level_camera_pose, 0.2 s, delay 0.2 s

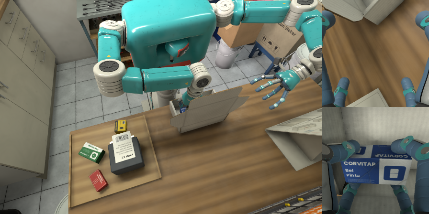R 106 615 359, -4 100 -6, 88 1 -48, 54, tips 0 -34 123, 34 0 122, 0 34 122, -34 0 123. L 403 539 388, -71 67 -20, -29 -2 96, 117, tips 0 65 123, 65 0 123, 0 -65 123, -65 0 123. Base. Camera 1488, -3 85 53, 100 4 0
R527654340496600494588501452054t500500500i500500500m500500500r500500500 L601635347429567480471498596117t500500500i500500500m500500500r500500500 B500500500

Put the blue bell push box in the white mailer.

R527664340495600494588501452039t500511497i484500496m500484496r516500496 L601635347429567480471498596118m500499500
